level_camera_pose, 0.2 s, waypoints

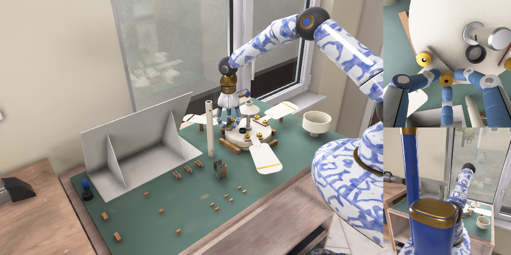R 110 631 1047, 0 100 0, -13 0 -99, 26, tips 0 -21 146, 18 11 146, -18 11 147. Base. Camera 733, -4 52 85, 100 8 0
R527658512500600500487500401026t500500500i500500500m500500500 B500500500

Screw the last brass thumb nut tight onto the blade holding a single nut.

R527658512500600500536500407024t500502500i498499500m503498500
